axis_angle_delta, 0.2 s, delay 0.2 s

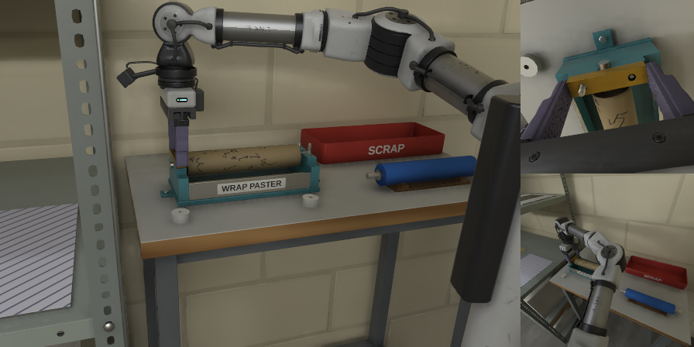R 586 504 82, -1 1 -100, 96 28 -1, 76. Camera -228 385 350, 94 -4 -35, -3 -100 3

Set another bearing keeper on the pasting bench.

position: 0.0 0.0 0.7; rotation: -0.04 0.31 0.95 0.2; gripper: 6.6
